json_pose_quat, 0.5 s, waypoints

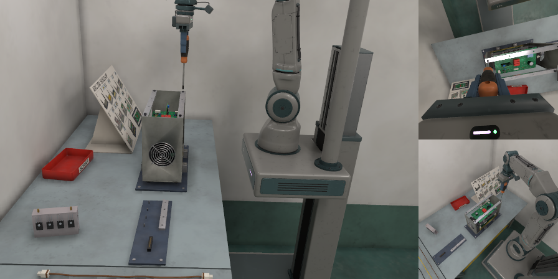R 410 -183 416, 0 0 -100, 12 99 0, 31. Base. Camera 388 1250 639, -6 -92 -38, -100 4 6
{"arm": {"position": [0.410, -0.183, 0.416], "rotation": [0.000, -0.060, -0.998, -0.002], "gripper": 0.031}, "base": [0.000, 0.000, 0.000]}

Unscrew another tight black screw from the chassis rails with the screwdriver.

{"arm": {"position": [0.410, -0.183, 0.409], "gripper": 0.022}, "base": [0.000, 0.000, -0.001]}
